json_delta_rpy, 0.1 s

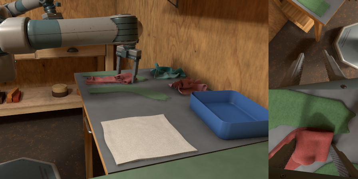R 653 -90 820, -5 9 -100, 43 -90 -10, 89. L 421 335 970, 19 -29 -94, -82 -57 0, 48. Base. Camera 76 -1135 1203, 48 80 -35, 86 -51 3

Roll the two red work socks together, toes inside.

{"right": {"position": {"x": 1.0, "y": -1.6, "z": 0.0}, "rotation": {"roll": 0.2, "pitch": 0.1, "yaw": 0.0}, "grip": 0.66}}
